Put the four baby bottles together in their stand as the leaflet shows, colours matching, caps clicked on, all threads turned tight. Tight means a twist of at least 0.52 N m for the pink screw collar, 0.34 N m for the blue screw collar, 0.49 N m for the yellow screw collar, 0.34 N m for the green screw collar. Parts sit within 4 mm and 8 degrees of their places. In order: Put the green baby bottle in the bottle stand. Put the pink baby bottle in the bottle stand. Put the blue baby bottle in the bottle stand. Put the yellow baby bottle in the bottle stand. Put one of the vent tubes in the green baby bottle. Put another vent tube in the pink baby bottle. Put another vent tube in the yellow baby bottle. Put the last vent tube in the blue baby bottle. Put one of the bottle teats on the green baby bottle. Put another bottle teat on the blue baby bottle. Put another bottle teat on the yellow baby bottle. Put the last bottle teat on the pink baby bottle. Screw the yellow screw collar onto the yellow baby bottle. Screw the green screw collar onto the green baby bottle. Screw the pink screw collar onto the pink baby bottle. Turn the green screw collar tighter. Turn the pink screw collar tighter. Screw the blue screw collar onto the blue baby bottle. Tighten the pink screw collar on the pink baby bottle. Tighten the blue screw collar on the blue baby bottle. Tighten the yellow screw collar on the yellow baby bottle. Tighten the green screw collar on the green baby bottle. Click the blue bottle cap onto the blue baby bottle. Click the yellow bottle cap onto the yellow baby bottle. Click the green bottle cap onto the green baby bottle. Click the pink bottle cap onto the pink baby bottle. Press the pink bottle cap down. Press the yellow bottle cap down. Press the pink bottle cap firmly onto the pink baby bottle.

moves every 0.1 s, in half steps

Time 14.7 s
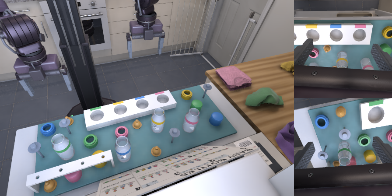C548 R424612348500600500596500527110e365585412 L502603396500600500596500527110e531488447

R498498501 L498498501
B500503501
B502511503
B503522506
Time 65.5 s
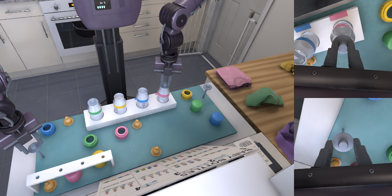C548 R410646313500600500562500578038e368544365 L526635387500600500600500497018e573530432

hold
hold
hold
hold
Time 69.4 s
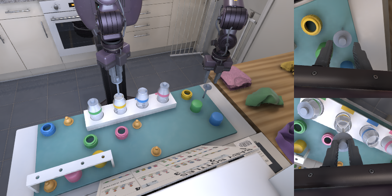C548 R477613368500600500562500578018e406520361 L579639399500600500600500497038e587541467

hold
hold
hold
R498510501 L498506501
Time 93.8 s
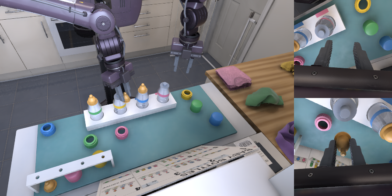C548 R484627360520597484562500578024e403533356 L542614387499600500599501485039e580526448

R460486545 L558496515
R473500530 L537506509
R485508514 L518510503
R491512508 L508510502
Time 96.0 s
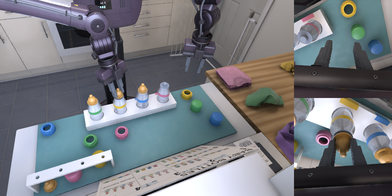C548 R477634368519597485562500578027e400537356 L552616390500600500599500486039e582529454

R498500501500500500509
hold
R497496503500500500509
hold
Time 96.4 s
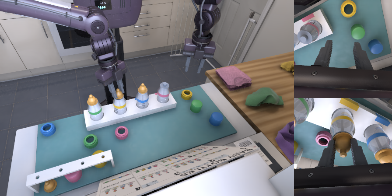C548 R477634368519597485562500578029e400537356 L552616390500600500599500486039e582529455

R498498501500500500509
hold
R499500502
hold
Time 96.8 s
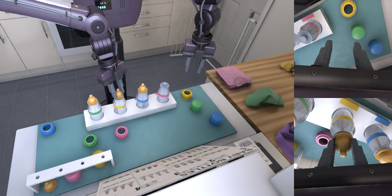C548 R477634368519597485562500578029e400537356 L552616389500600500599500486039e582529454

R498498501500500500509
R498498501500500500510
hold
R498498501
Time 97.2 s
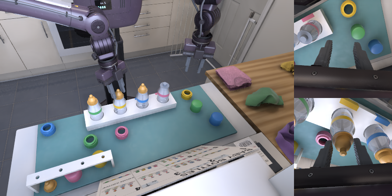C548 R477634368519597485562500578039e400537356 L552616390500600500599500486039e582529454

R498484501
R498466501e494478505
R493456496e485470508
R487454488500498500500
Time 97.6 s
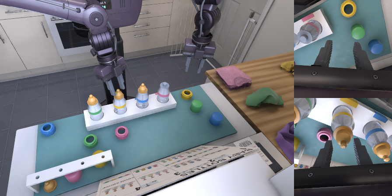C548 R477628367519597485562500578039e398532357 L552616390500600500599500486039e582529454

R478464477503488505500
R469480464507474510500
R460502451511454520500
R455516441512438529500
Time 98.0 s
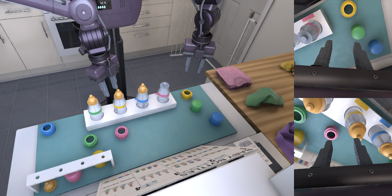C548 R470623359513599493545500589039e392530358 L552616390500600500599500486039e582529454

R456522437509432532500e543488496
R456524435505432533500e559482496
R457524433501430534500e571484498
R456524431496430534500e575490499
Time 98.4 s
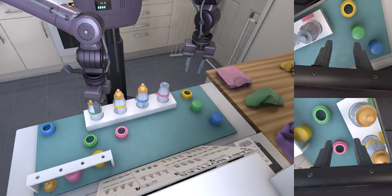C548 R461629344489599499494500600039e403527358 L552616389500600500599500486039e582529454

R458524429492432533500e573494500
R457524427489432532500e563496504
R457524425483430530500
R457522425477430529500e525510499
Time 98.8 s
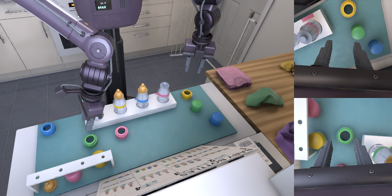C548 R452635328470593481445500583039e415525359 L552616390500600500599500486039e582529455

R457522427474430524500e487530488
R454524430473430521500e451548482
R448524435470430518500e417554484
R448522443469430514500e387554494
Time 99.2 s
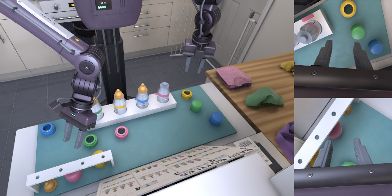C548 R442640312474581448410499543039e405533356 L552616390500600500599500486039e582529455

R453518461471440506500e386538506
R459516478474452503500e394522519
R465512486477456502500e395516530
R463520491482464499500e398524537
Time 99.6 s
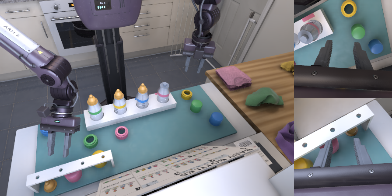C548 R433644305496569428400499505039e382539359 L552616390500600500599500486039e582529455

R460528495484470497500e398546543 L499500502
R462530493488478499500e417556540
R473524486492490498500e455546524
R489520482e488532507
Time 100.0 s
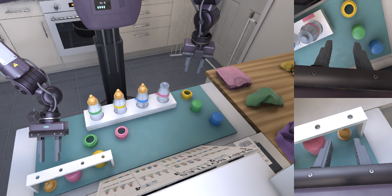C548 R426651302508563423401499489039e365549367 L552616390500600500599500486039e582529454

R499516483e501522498
R503510490e505516497
R501502498e502508499
Re501502498
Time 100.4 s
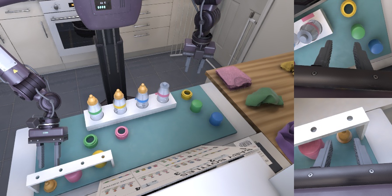C548 R426653299509562422401500489039e365552367 L552616389500600500599500486039e582528454

hold
hold
hold
hold
R499500502
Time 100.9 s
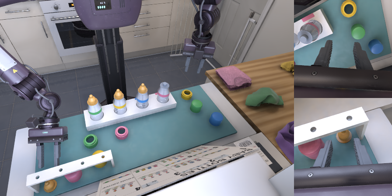C548 R426653299509562422401500489039e365552367 L552616389500600500599500486039e582529454

R501500502
hold
hold
R500506494
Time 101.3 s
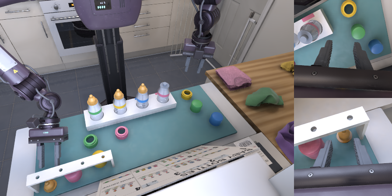C548 R426653299509562422401500489039e365552367 L552616389500600500599500486039e582529454

R501514484e510514493
R504522472e515528492
R504528464e520532489
R505530462e522534490
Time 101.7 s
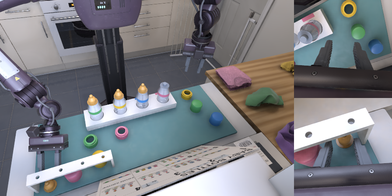C548 R426658293509562422401500489039e368557365 L552616389500600500599500486039e582529454

R504526466e519532493
R502516478e514524496
R501508490e506518500
R499502498
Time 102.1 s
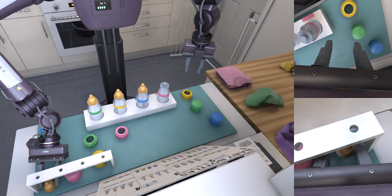C548 R427663287509563422401500489039e370563365 L552616389500600500599500486039e582529455

hold
hold
hold
R502498501498500499497
hold
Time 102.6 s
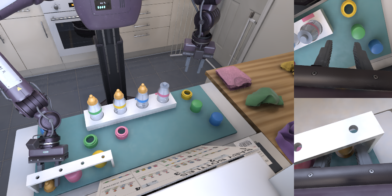C548 R427663287509562422401500489039e370563365 L552616389500600500599500486039e582529454

R499498502
R498498501500500500497
hold
R499498502500500500497
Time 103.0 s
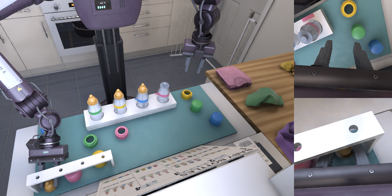C548 R427663287509562422401500489033e370563365 L552616390500600500599500486039e582529454

hold
R499496502500500500497
hold
R499498502500500500497
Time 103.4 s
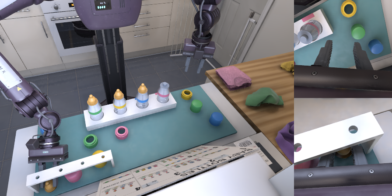C548 R427663287509562422401500489028e370563365 L552616389500600500599500486039e582529454

hold
hold
R501498504500500500497
R499494518e490506507
R496490534e477508516
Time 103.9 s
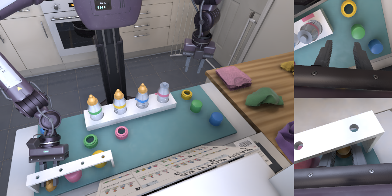C548 R427663288509562422401500489026e369563366 L552616389500600500599500486039e582529454

R491486558
R493482573500500500497e464496525
R497478566e465502527
R507474548498498499500
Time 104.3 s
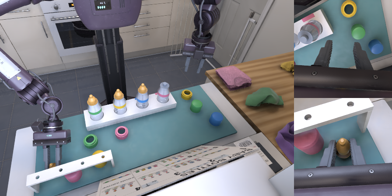C548 R426659302509563422401500489025e361563372 L552616390500600500599500486039e582529455

R530460534498492499500
R552446530500488500500
R567442534500486500500
R578442541500484500497
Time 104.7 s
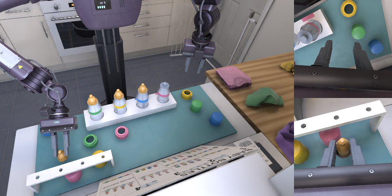C548 R436649309515562423402500481025e358561373 L552616389500600500599500486039e582529454

R580444548500482500500
R579444552500482500500
R576446553500482500500
R575450557500482500500e528494477
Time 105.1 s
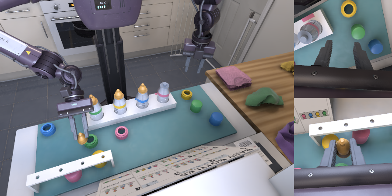C548 R453637320525562426405500468024e361559371 L552616390500600500599500486039e582529454

R578460562500482500500
R579468565500482500500
R577476570500482500500
R579478573500482500500
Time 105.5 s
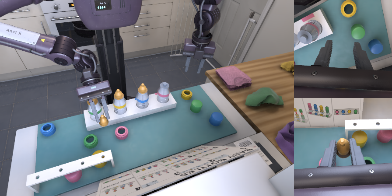C548 R471629334535562430411500455024e370561365 L552616389500600500599500486039e582529454

R578478575500482500500
R576478574500482500500
R576478574500482500500
R578478577500482500500e588558490
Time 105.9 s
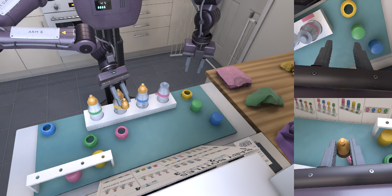C548 R488625350545562436418500443024e385571360 L552616390500600500599500486039e582529454

R576478576500482500500e596562501
R576478576500484500500e600570508
R574484576500484500500e596566522
R574490576500482500500e582562534
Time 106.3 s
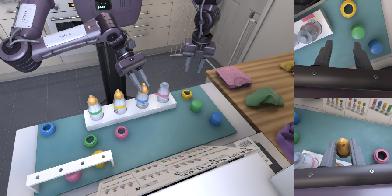C548 R505621367553562442426500433024e407586363 L552616390500600500599500486039e582528454

R574498574500482500500e566546530
R572506573500482500500e565508513
R564510565498484499500e561472497
R552512551498488499500e551462488
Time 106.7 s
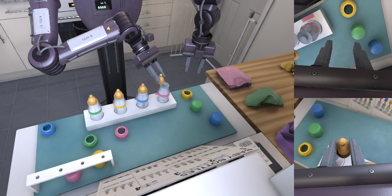C548 R522622382560562449435500424024e422591367 L552616390500600500599500486039e582529454

R530516532e533464487
R511516514
R499514504
R496510501
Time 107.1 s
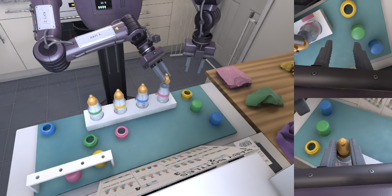C548 R527626386561562451437500422024e426586365 L552616390500600500599500486039e582529454

R496506501
R498500501500498500500
hold
hold
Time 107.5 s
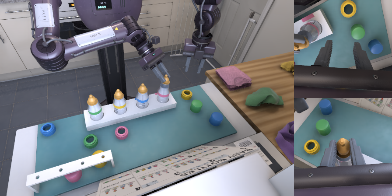C548 R526627386561562451438500422024e426584364 L552616390500600500599500486039e582529454

R498498501
hold
R498498501500500500496
R497500503500500500509
R497504503
R498508501
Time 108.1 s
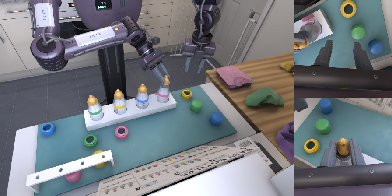C548 R526628386561562451438500422024e426583364 L552616390500600500599500486039e582529454

R498512501
R499514504
R497514503
R498514501
